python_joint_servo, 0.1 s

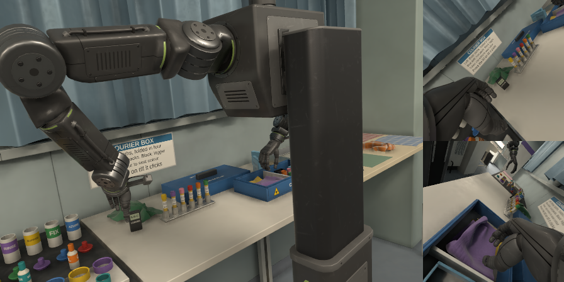R joints 41 74 -83 83 130 -47 -104, 370 -381 88, 0 -1 -100, 14 99 -1, 26, tips 12 20 104, 17 59 105, 4 59 105, -11 59 102, -23 61 92. L joints -40 95 -22 127 -46 -24 115, 319 308 147, 16 -8 -98, -90 41 -18, 45, tips 12 -10 104, 18 -68 105, 3 -68 105, -11 -69 102, -23 -71 92. Torso joints 882. Base. Camera -464 632 473, 76 -63 -19, -65 -75 -10
right.servo_j([0.721, 1.286, -1.441, 1.452, 2.261, -0.817, -1.812])
right.gripper.move(0.026)
right.move_thumb(0.012, 0.020, 0.104)
right.move_index(0.017, 0.059, 0.105)
right.move_middle(0.004, 0.059, 0.105)
right.move_ring(-0.011, 0.059, 0.102)
right.move_little(-0.023, 0.061, 0.092)
left.servo_j([-0.704, 1.652, -0.384, 2.214, -0.803, -0.426, 2.014])
left.gripper.move(0.045)
left.move_thumb(0.012, -0.010, 0.104)
left.move_index(0.018, -0.068, 0.105)
left.move_middle(0.003, -0.068, 0.105)
left.move_ring(-0.011, -0.069, 0.102)
left.move_little(-0.023, -0.071, 0.092)
torso.move(0.882)
base.move(0.000, 0.000, 0.000)

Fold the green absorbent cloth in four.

right.servo_j([0.740, 1.345, -1.449, 1.596, 2.207, -0.729, -1.654])
right.gripper.move(0.029)
right.move_thumb(0.012, 0.019, 0.104)
right.move_index(0.017, 0.060, 0.105)
right.move_middle(0.004, 0.060, 0.105)
right.move_ring(-0.011, 0.061, 0.102)
right.move_little(-0.023, 0.062, 0.092)
left.gripper.move(0.046)
